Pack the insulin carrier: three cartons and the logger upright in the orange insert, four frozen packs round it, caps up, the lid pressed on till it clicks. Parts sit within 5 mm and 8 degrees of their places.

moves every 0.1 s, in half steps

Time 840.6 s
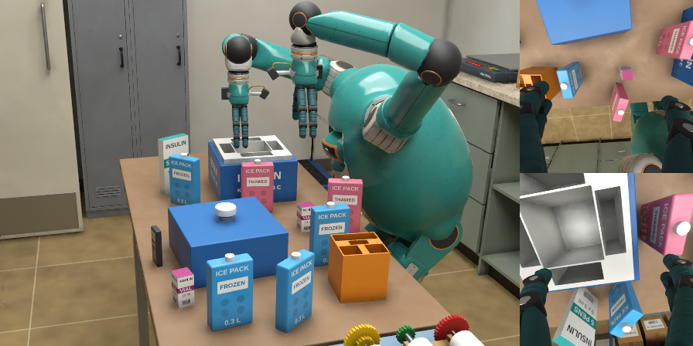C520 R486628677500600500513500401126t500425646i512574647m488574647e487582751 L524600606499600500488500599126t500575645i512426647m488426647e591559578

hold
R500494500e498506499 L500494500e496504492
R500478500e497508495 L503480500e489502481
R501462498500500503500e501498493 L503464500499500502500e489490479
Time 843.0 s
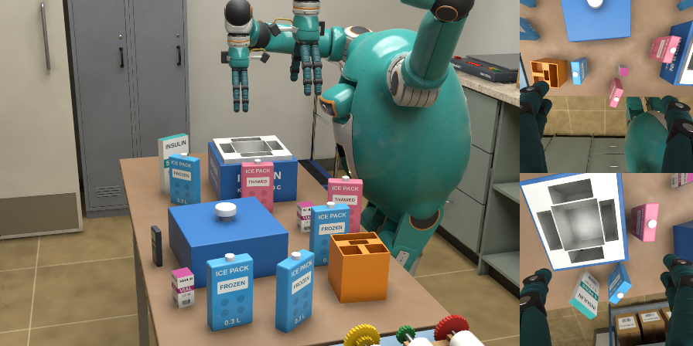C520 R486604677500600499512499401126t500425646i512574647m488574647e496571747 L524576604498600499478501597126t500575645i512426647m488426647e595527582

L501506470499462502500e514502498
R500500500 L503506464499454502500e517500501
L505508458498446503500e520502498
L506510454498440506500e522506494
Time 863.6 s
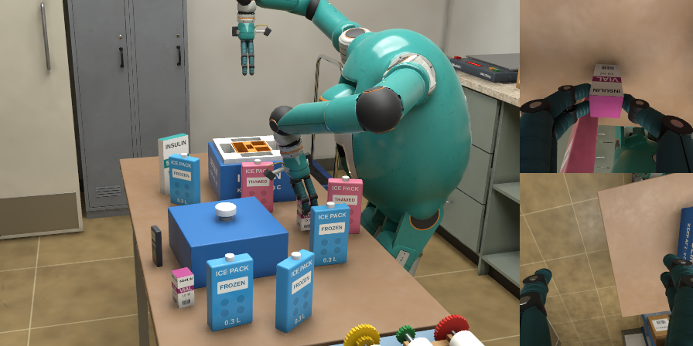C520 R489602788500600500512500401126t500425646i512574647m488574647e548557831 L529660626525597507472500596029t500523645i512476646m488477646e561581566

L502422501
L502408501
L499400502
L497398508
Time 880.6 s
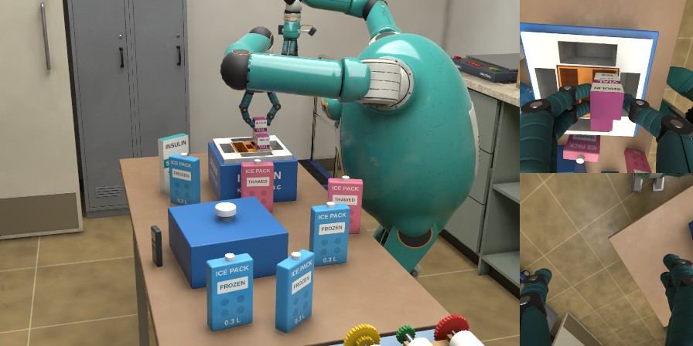C520 R527602799500600500476500403126t500425646i512574647m488574647e598557816 L500627702500600500597500523029t500524645i512477646m488477646e488574628

L493514502
L499520502
L499526502
L500530500
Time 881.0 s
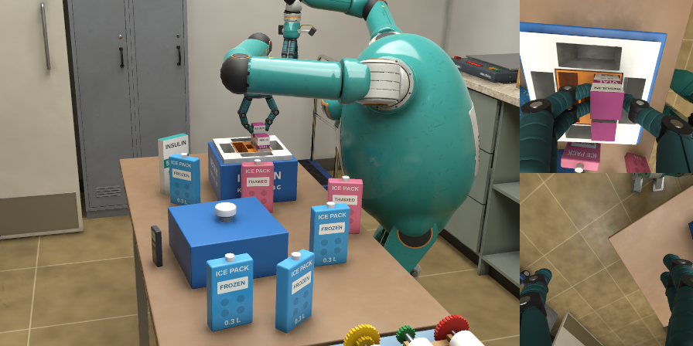C520 R527602799500600500476500403126t500425646i512574647m488574647e598557816 L499631703500600500597500524029t500524645i512477646m488477646e488577628

L500528500
L500522500
hold
hold
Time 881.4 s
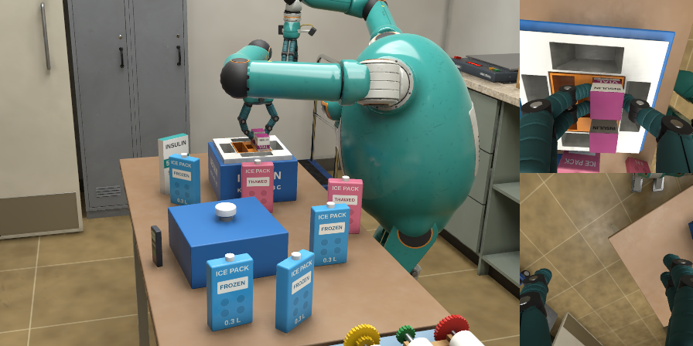C520 R527602799500600500476500403126t500425646i512574647m488574647e598557816 L499635703500600500597500524029t500524645i512477646m488477646e488579628

hold
Lt500490497i500507498m500507498
L500498500t500497499i500502499m500502499
Lt500501500i500499500m500499500
L500496500t500502500i500498500m500498500
L500488500t500503500i500497500m500497500
L500476500t500504500i500496500m500496500
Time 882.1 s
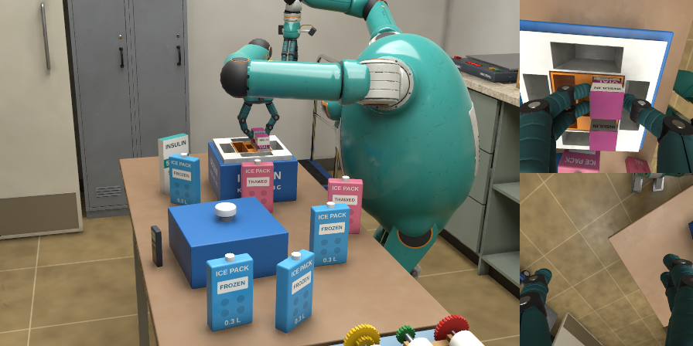C520 R527602799500600500476500403126t500425646i512574647m488574647e598557816 L499634703500600500597500524033t500526645i512475646m488475646e488579628

L500468500t500506500i500495500m500495500
L500466500
L500478500i500497500
hold
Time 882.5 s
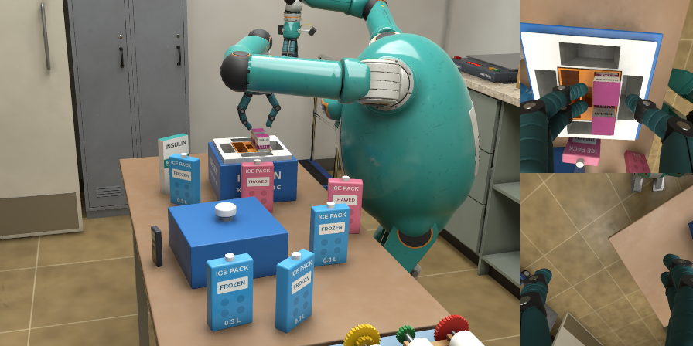C520 R527602799500600500476500403126t500425646i512574647m488574647e598557816 L499628703500600500597500524044t500532645i512470646m488470646e488575628

Lm500499500
hold
L498498496t500496500i500504500m500504500
L492486484t500492500i500507500m500507500
L484476465t500496500i500503500m500503500
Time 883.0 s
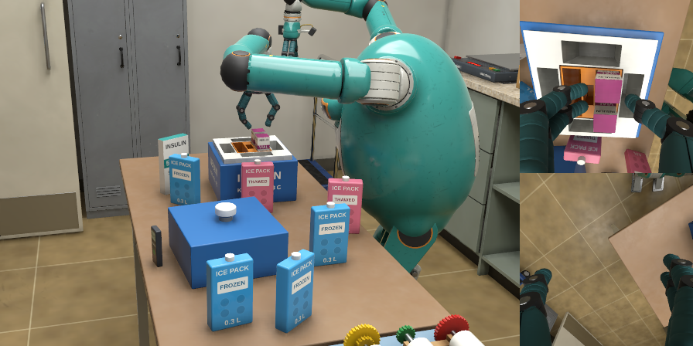C520 R527602799500600500476500403126t500425646i512574647m488574647e598557816 L499627702500600500597500524042t500531645i512471646m488471646e488574627

L472482438500498500500t500498500i500502500m500502500
L461496414500494500500t500495500i500505500m500505500
L457506403500494500500t500495500i500505500m500505500
L457512403498496499500
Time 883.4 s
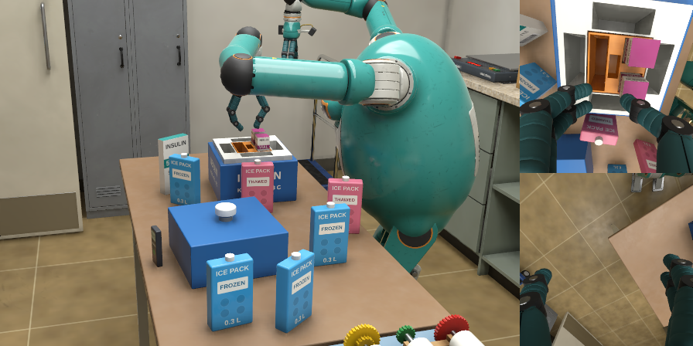C520 R527602799500600500476500403126t500425646i512574647m488574647e598557816 L491625684499600501596500527029t500524645i512477646m488477646e490574609

L457516406498496499500t500497499e526500408
L457516406500494500500t500492498i500506499m500506499
L457516403500494500500t500498500i500501500m500501500
L457518403498496499500t500495499i500505499m500505499
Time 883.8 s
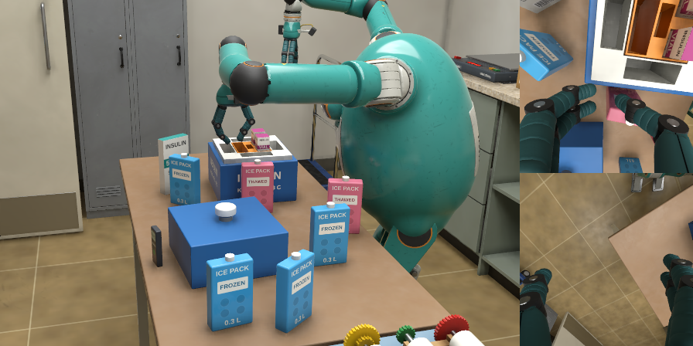C520 R527602799500600500476500403126t500425646i512574647m488574647e598557816 L482628666500600501595500530021t500519644i512480646m488480646e496574589

L455516404500496500500t500504502i500498501m500498501
L455516404500494500500t500503501
L455516404500494500500t500504501
L457516406500496500500i500499500m500499500
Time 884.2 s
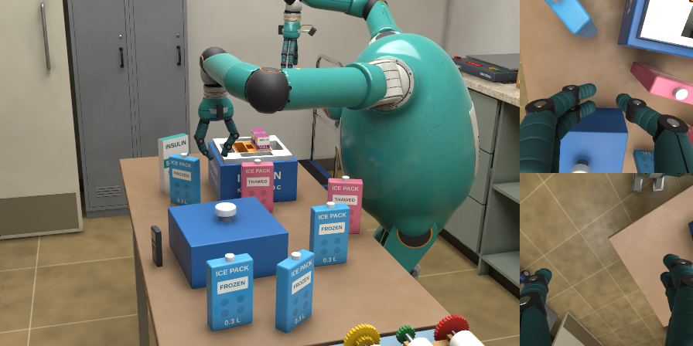C520 R527602799500600500476500403126t500425646i512574647m488574647e598557816 L472631644500600501594499534023t500520645i512480647m488480647e505574574

L457516406500496500500
L455516404499494502500e535490461
L455516404499494502500e532488469
L455516404500496500500
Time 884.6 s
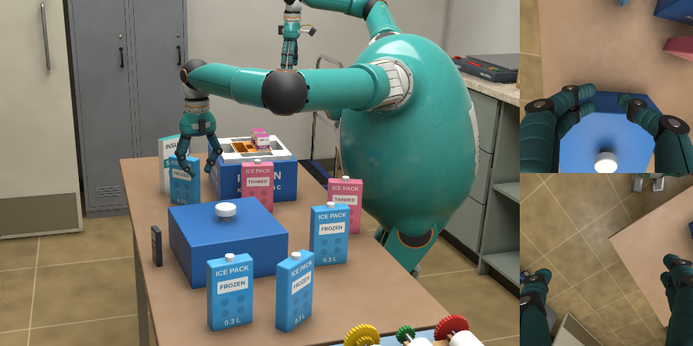C520 R527602799500600500476500403126t500425646i512574647m488574647e598558816 L462636620500600500593499538024t500522645i512480647m488480647e513573566

L455514404500496500500
L457520403500494500500
L455516404499494502500
L455516404499496502500
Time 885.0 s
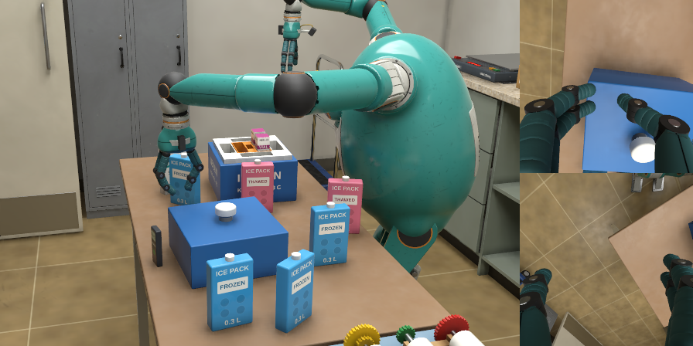C520 R527602799500600500476500403126t500425646i512574647m488574647e598557816 L452639599501600500591499541024t500522645i512480647m488480647e517574562

L457520408499496502500
L459524412499496502500
L469532435499496502500
L482536458
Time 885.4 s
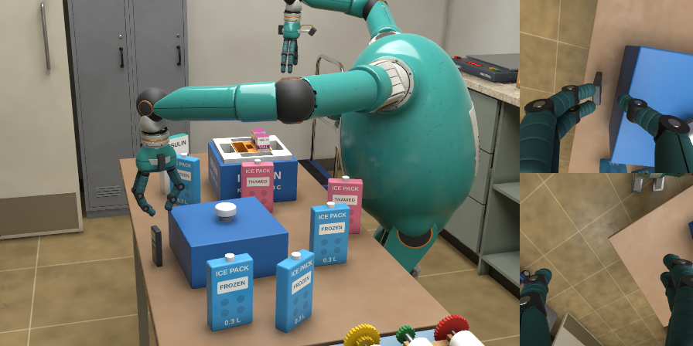C520 R527602799500600500476500403126t500425646i512574647m488574647e598557816 L444645580501600500590499544024t500522645i512480647m488480647e516577563

L492526481
L497510495
hold
hold
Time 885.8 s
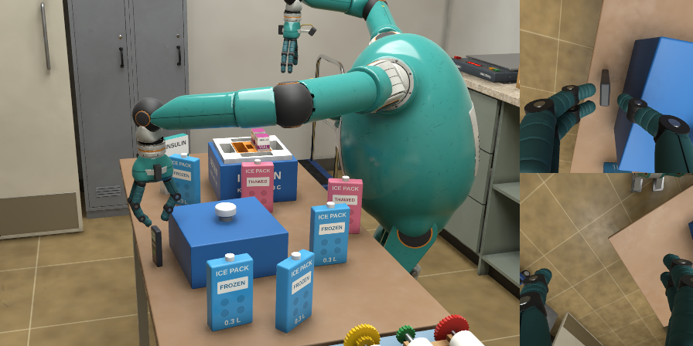C520 R527602799500600500476500403126t500425646i512574647m488574647e598557816 L442648578500600500590500544024t500522645i512480647m488480647e515579564

L499514494t500496500i500504500m500504500
L497528490t500495500i500505500m500505500
L498532493t500495500i500505500m500505500
L498528499t500495500i500505500m500505500
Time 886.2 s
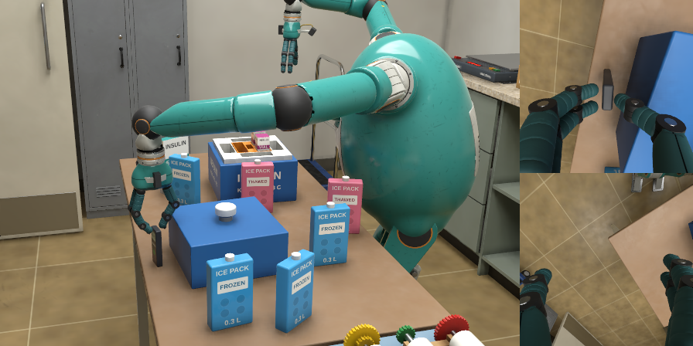C520 R527602799500600500476500403126t500425646i512574647m488574647e598557816 L442652577500600500590500544018t500518645i512483647m488483647e515581564

L500516500t500495500i500505500m500505500
Lt500495500i500505500m500505500
Lt500500499i500501500m500502500
Lt500494497i500504498m500504498
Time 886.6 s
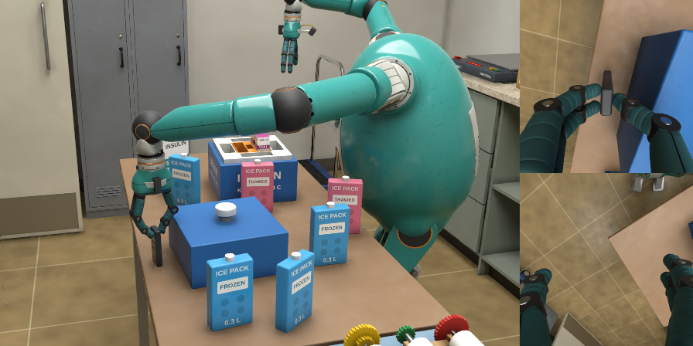C520 R527602799500600500476500403126t500425646i512574647m488574647e598557816 L442655577500600500590500544011t500515646i512486647m488487647e515582564

Lt500489495i500508496m500508496
Lt500484493i500511495m500511495
L500500500
hold
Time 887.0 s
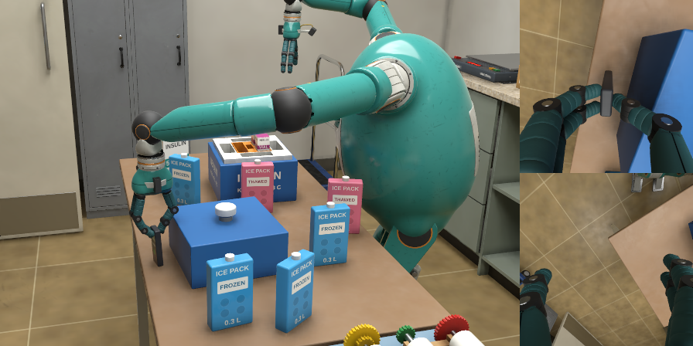C520 R527602799500600500476500403126t500425646i512574647m488574647e598557816 L442655577500600500590500544008t500513645i512487646m488488646e515582564

Lt500486494
hold
L500496500
L500472500
L500444500
L502418501
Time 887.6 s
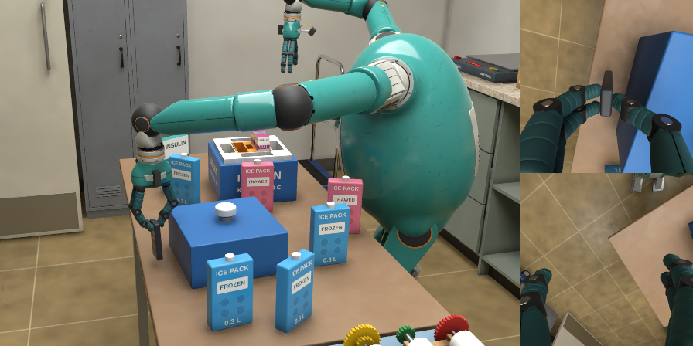C520 R527602799500600500476500403126t500425646i512574647m488574647e598557816 L442649576500600500590500544008t500513645i512487646m488487646e515579563

L502402504
L506398515
L514406531501502498500e504460501
L525422555
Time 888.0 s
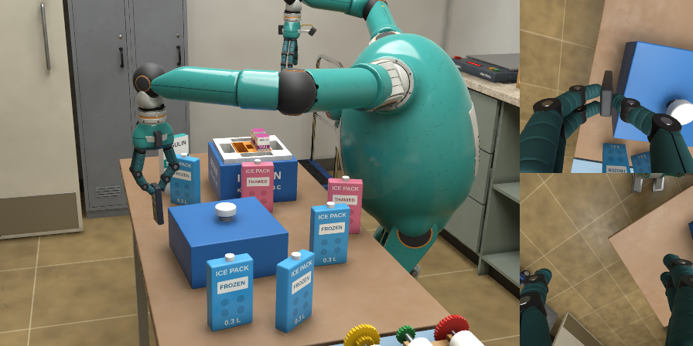C520 R527602799500600500476500403126t500425646i512574647m488574647e598557816 L443627580500600500590500544008t500513645i512487646m488487646e517571563

L533444579498504499500
L537466592498506499500
L541482598501506498500
L541492598501506498500
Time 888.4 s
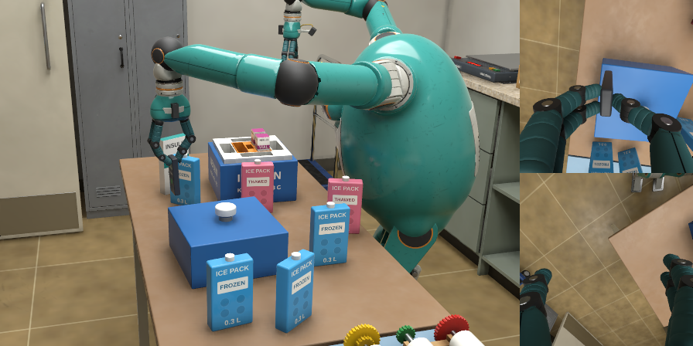C520 R527602799500600500476500403126t500425646i512574647m488574647e598558816 L451619599500600500591500540008t500513645i512487646m488487646e517567563

L542494599501506498500
L541494600500506500500
L541494600500504500500e475498526
L542496599501504498500e470498532
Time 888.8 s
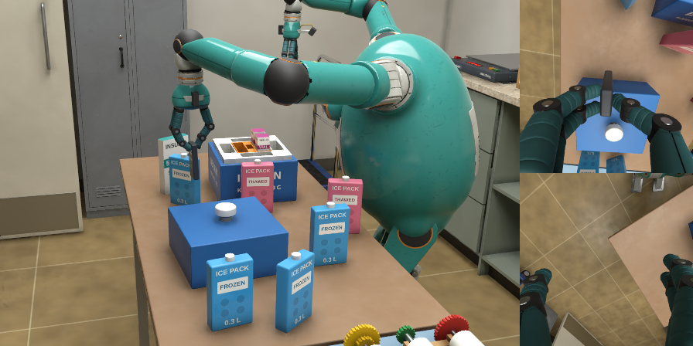C520 R527602799500600500476500403126t500425646i512574647m488574647e598557816 L460617621500600499593501537008t500513645i512487646m488487646e512568568

L539496599501506498500e465500539
L539498599501506498500
L539494599500506500500
L542494599500506500500
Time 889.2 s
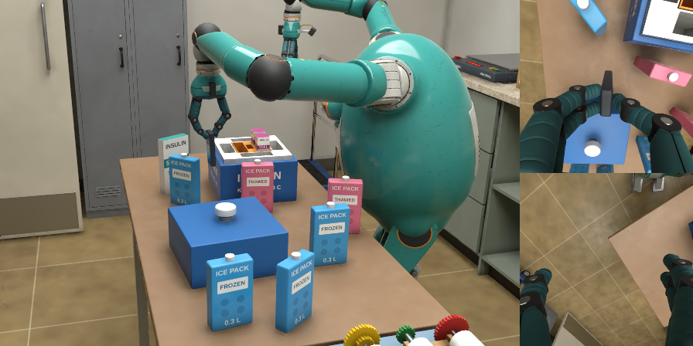C520 R527602799500600500476500403126t500425646i512574647m488574647e598557816 L468617640500600500594500533008t500513645i512487646m488487646e504568577

L542494599501506498500
L539494599501506498500
L539496599500506500500
L541496598500506500500
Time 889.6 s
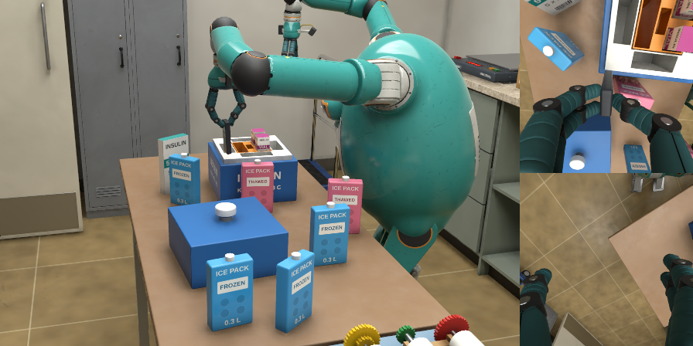C520 R527602799500600500476500403126t500425646i512574647m488574647e598557816 L478615665500600500596500528008t500513645i512487646m488487646e495569593

L541494598e472492585
L539498599500504500500e477490588
L537502595500506500500
L531512575
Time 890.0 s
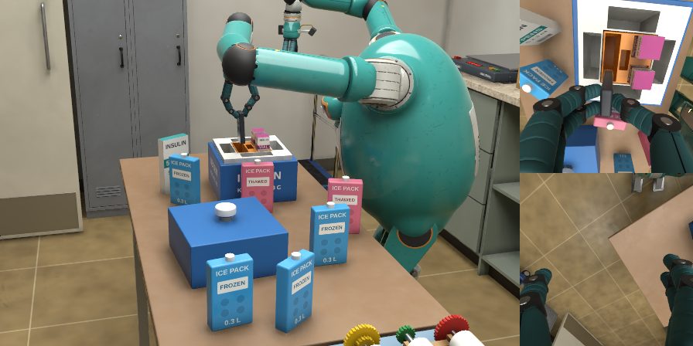C520 R527602799500600500476500403126t500425646i512574647m488574647e598557816 L486615684500600499597500525008t500513645i512487646m488487646e490568613

L522520550503502500500
L510518523503502500500
L502510507
hold
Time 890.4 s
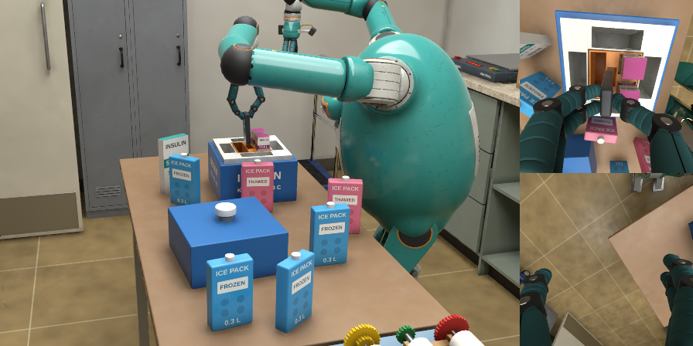C520 R527602799500600500476500403126t500425646i512574647m488574647e598557816 L490618694500600500597500523008t500513645i512487646m488487646e489570619

hold
hold
L509506502499500504500
L518512504498500509500
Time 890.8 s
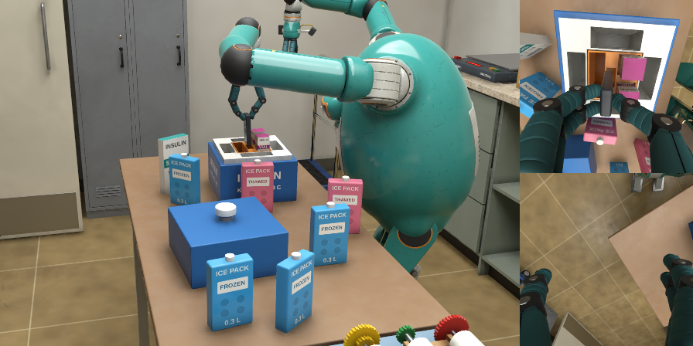C520 R527602799500600500476500403126t500425646i512574647m488574647e598557816 L492619694498600500597502523008t500513645i512487646m488487646e489570619

L515514504498500506500
L505518504
L500524503
L500528500
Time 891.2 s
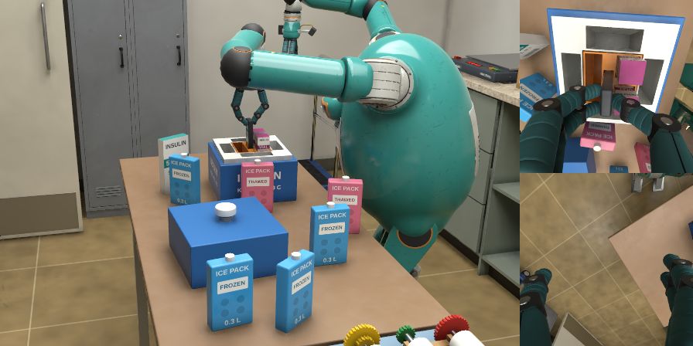C520 R527602799500600500476500403126t500425646i512574647m488574647e598557816 L493624695497600499597504523008t500513645i512487646m488487646e489571620

L500530500
L500528500
L500522500
L500518500
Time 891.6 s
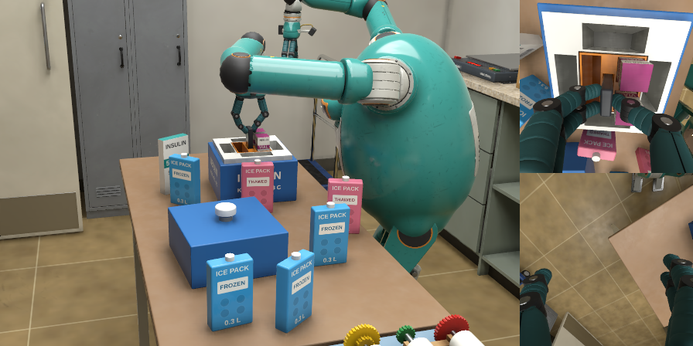C520 R527602799500600500476500403126t500425646i512574647m488574647e598557816 L493629694497600499597503523008t500513645i512487646m488487646e488575620

L500510500
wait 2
Lt500490496i500508497m500508497
L498500499t500497499i500503499m500503499
Lt500501500i500499500m500499500
L500498500t500502500i500498500m500498500
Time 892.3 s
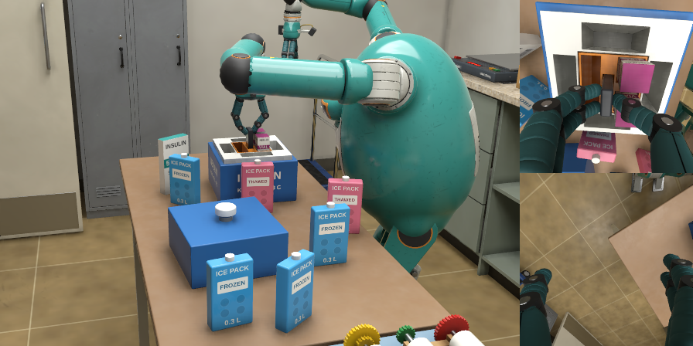C520 R527602799500600500476500403126t500425646i512574647m488574647e598557816 L493630694497600499597503523010t500514645i512487646m488487646e488575620

L500480500t500503500i500497500m500497500
L493460499499498502500t500504500i500496500m500496500
L464458497500490500500t500512500i500488500m500488500
L432468496501480498500t500520500i500480500m500480500
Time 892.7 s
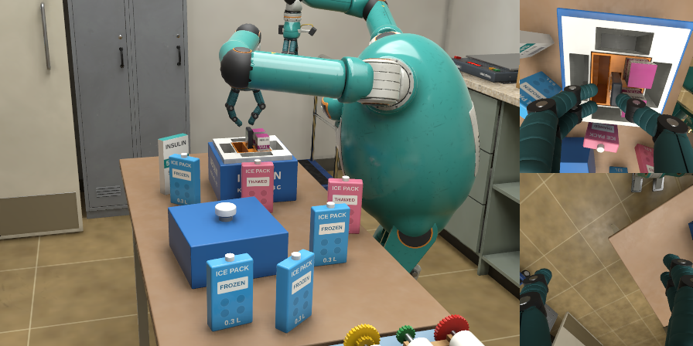C520 R527602799500600500476500403126t500425646i512574647m488574647e598557816 L487623694497600499596504528025t500522645i512479646m488480647e489572620

L412486495501476498500t500526500i500474500m500474500
L405500495501476498500t500528500i500472500m500471500
L404510493501474498500t500528500i500471500m500471500
L405512495500474500500t500528500i500472500m500472500
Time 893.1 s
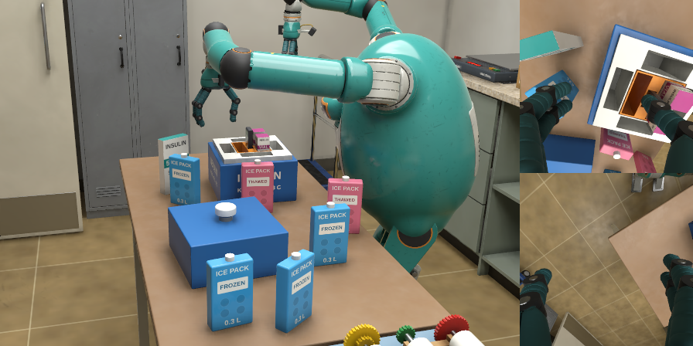C520 R527602799500600500476500403126t500425646i512574647m488574647e598557816 L467623693499600499589502547091t500555646i512447647m488447647e488572621

L404514493500474500500t500519500
L405512495502474501500m500489499
L407514493502474501500
L412514495502476501500
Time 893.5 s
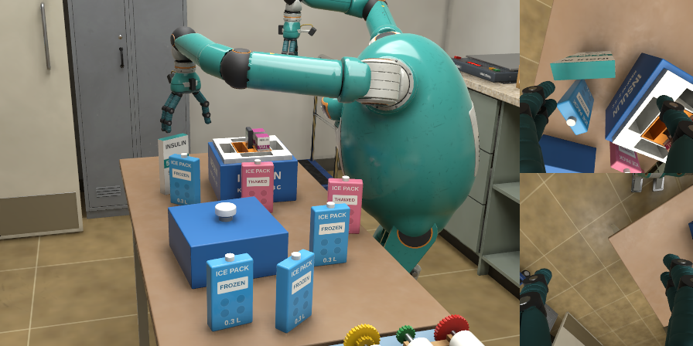C520 R527602799500600500476500403126t500425646i512574647m488574647e598557816 L446626691500600499578501563120t500570646i512432647m488432647e488573628

L434516497502482501500
L457518500502490501500
L477516500
L493510499500498503500
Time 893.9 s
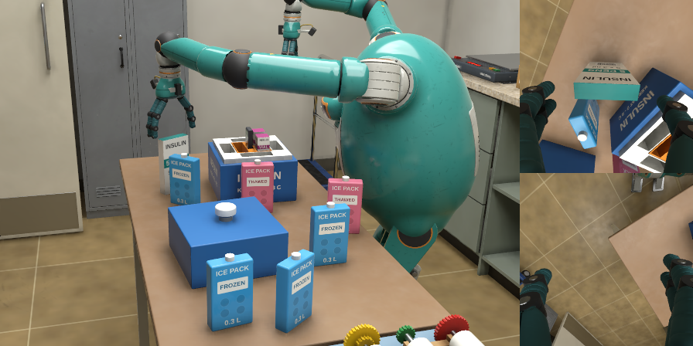C520 R527602799500600500476500403126t500425646i512574647m488574647e598557816 L438629690500600500573500568120t500570646i512432647m488431647e489575636

hold
L500500500
hold
hold
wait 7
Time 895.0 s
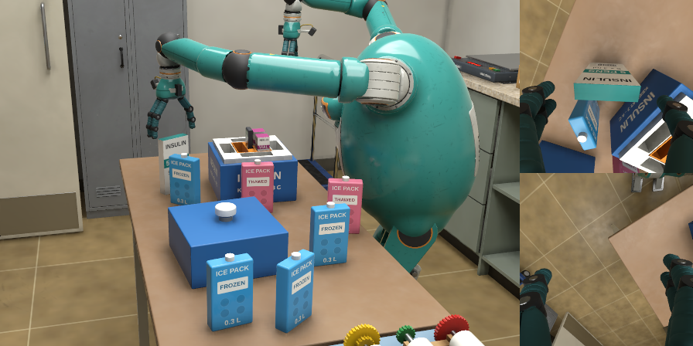C520 R527602799500600500476500403126t500425646i512574647m488574647e598557816 L438629690499600500573501568121t500570646i512432647m488431647e489575635

L501518498498500499500t500491500i500508500m500509500
L500536497t500488500i500511500m500512500
L500544497t500489500i500511500m500512500
L498534499t500493500i500510500m500511500
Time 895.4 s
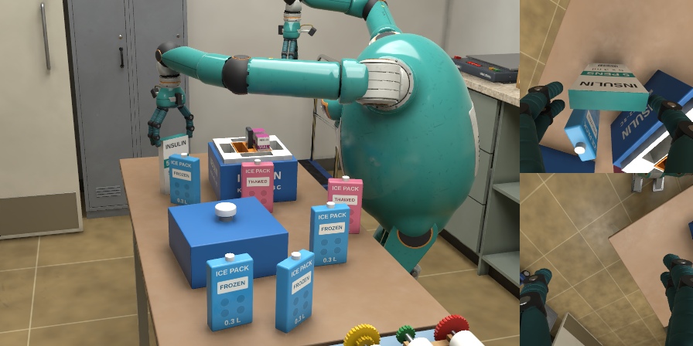C520 R527602799500600500476500403126t500425646i512574647m488574647e598557816 L438637690500600499573501568098t500558646i512443647m488443647e489579635

L500520500t500495500i500511500m500511500
Lt500496500m500505500
Lt500495499i500504499m500505500
Lt500495500i500499500m500501500
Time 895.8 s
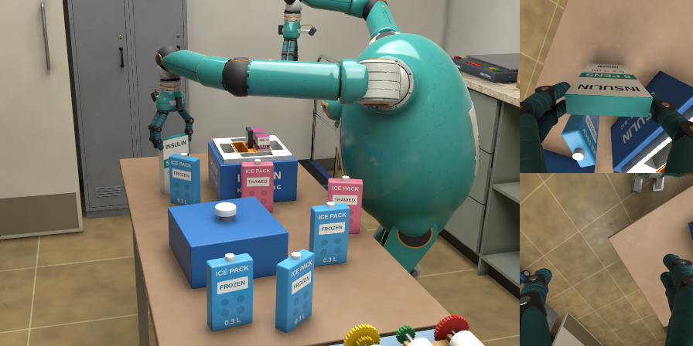C520 R527602799500600500476500403126t500425646i512574647m488574647e598557816 L438638690500600499573501568087t500555646i512451647m488450647e489580635

Lt500499500i500503500m500505500
Lt500494501i500509500m500509500
Lt500489501i500512500m500513500
Lt500488501i500510500m500511500
Lt500483499i500513499m500514499
Lm500514499
L500496500i500513499
L500470500t500484500
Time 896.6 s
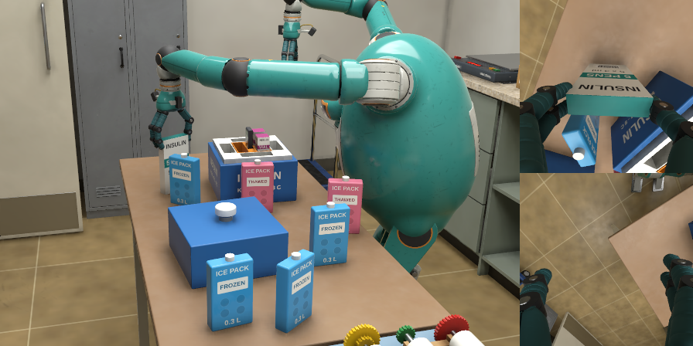C520 R527602799500600500476500403126t500425646i512574647m488574647e598557816 L438637690500600499573501568083t500553645i512453647m488453647e489580635

L500440500
L502414501
L502400501
L506392499500498500500
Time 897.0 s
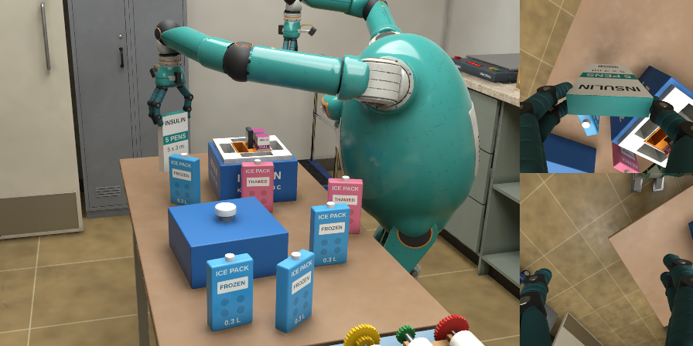C520 R527602799500600500476500403126t500425646i512574647m488574647e598557816 L438621690499600499573501569083t500553645i512453647m488453647e489571636

L516394499501492498500
L540408501500474497500
L567428499498458499500
L585456498497446500500e504462440
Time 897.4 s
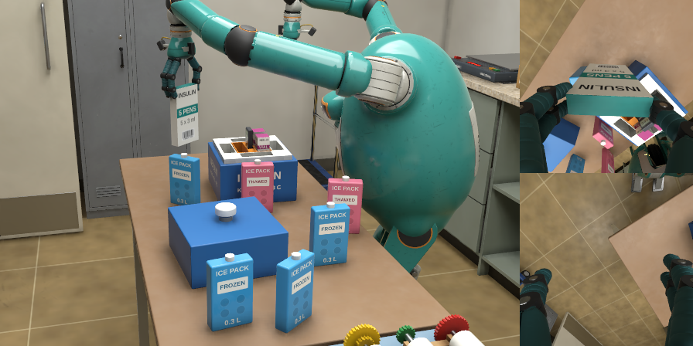C520 R527602799500600500476500403126t500425646i512574647m488574647e598557816 L449600690500600500555501584083t500553645i512453647m488453647e491561632

L595478498498440499500e506466441
L600496499500438497500e505482448
L600504502501438498500e504488455
L598508501500438497500
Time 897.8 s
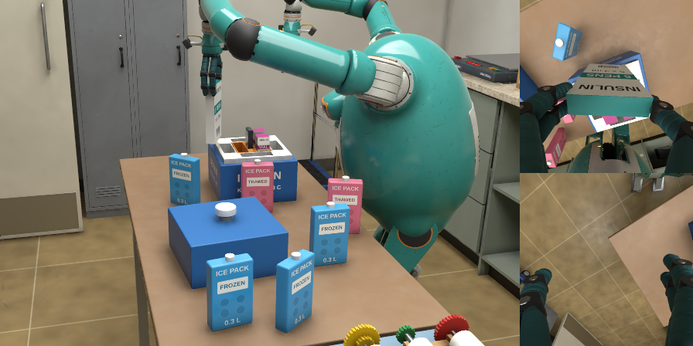C520 R527602799500600500476500403126t500425646i512574647m488574647e598557816 L468599690499600500517500598083t500553645i512453647m488453647e492555620

L594510500500440497500
L577508502500450500500
L556512500498464499500
L529512502500482497500
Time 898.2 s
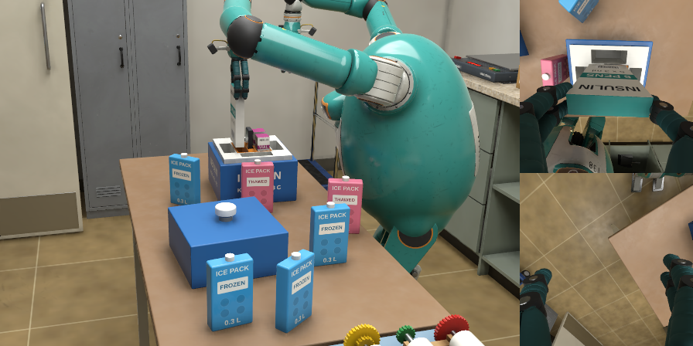C520 R527602799500600500476500403126t500425646i512574647m488574647e598558816 L485601690499600500479500598083t500553645i512453647m488453647e493553616

L509508502
hold
hold
hold
L502502501
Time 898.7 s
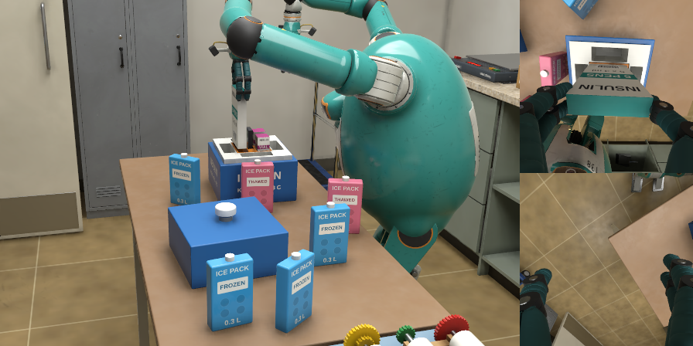C520 R527602799500600500476500403126t500425646i512574647m488574647e598558816 L486602690500600500478500598083t500553645i512453647m488453647e493554616

L502504504500498500500
L502508507
L502508507501500498500
L502508504
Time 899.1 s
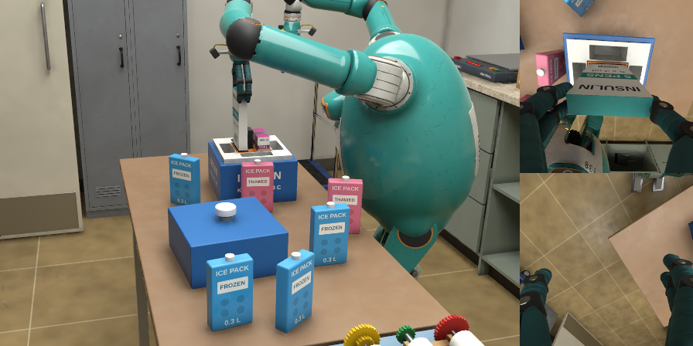C520 R527602799500600500476500403126t500425646i512574647m488574647e598558816 L486604692501600501478500597083t500553645i512453647m488453647e492554617

L500508500
L500510500
L500510500
hold
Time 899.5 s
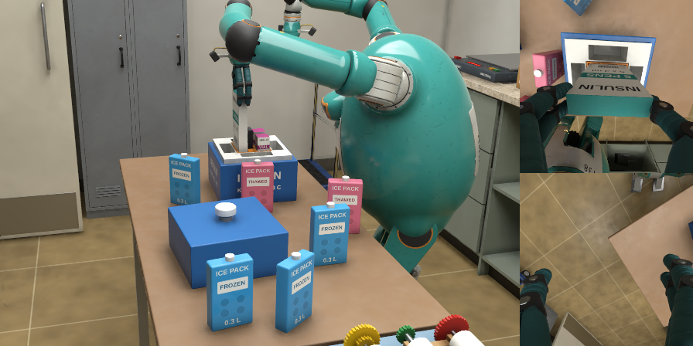C520 R527602799500600500476500403126t500425646i512574647m488574647e598558816 L486606692501600501478500597083t500553645i512453647m488453647e492556617

hold
hold
L500518500
L500540500
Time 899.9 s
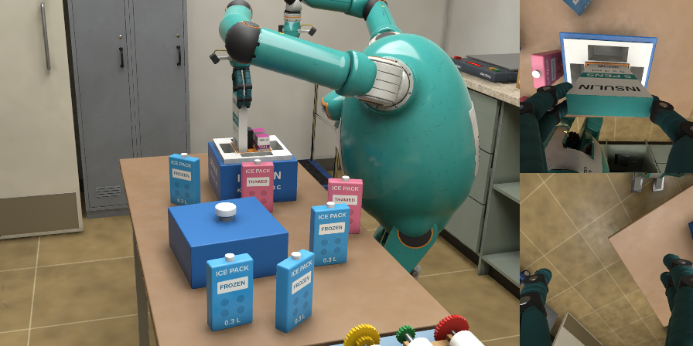C520 R527602799500600500476500403126t500425646i512574647m488574647e598557816 L486609692501600501478500597083t500553645i512453647m488453647e492556617

L500562500
L498572499
L500574500
L500566500
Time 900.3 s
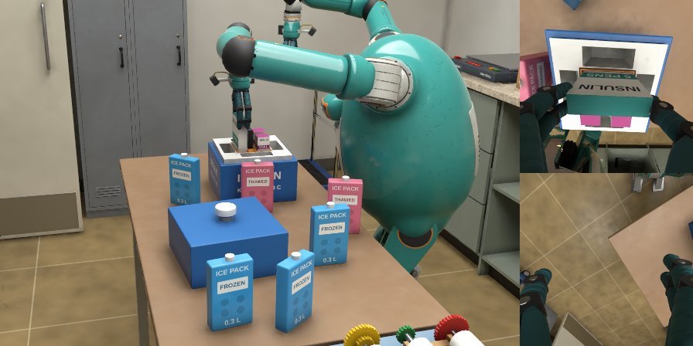C520 R527602799500600500476500403126t500425646i512574647m488574647e598558816 L486624692501600501478500598083t500554645i512453647m488453647e490564616

L500552500
L500536500
L500520500
hold
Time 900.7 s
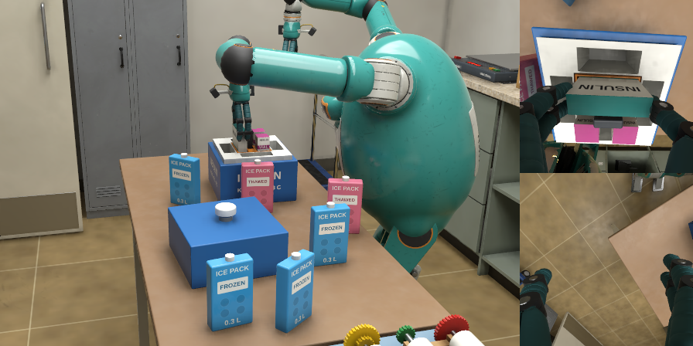C520 R527602799500600500476500403126t500425646i512574647m488574647e598558816 L486631692501600501478499598083t500553645i512453647m488453647e489569616

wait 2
Lt500492501i500506500m500507500
L500498500t500501500i500500501m500500501
Lt500501500i500498500m500498500
L500494500t500502500i500497500m500497500
L500474500t500503500i500497500m500497500
L499454494500498500500t500507500i500492500m500492500
